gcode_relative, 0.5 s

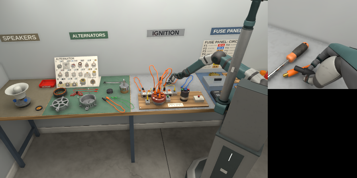R 223 730 891, -33 37 -87, 75 66 1, 6, tips 15 31 125, 16 60 126, 7 44 68. Base. Camera -1138 6 1895, 61 54 -58, 65 -76 -2

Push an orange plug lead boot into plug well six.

G91 G1 X28.8 Y-9.0 Z-13.0 A15.8 B13.5 C-12.6 S0.0
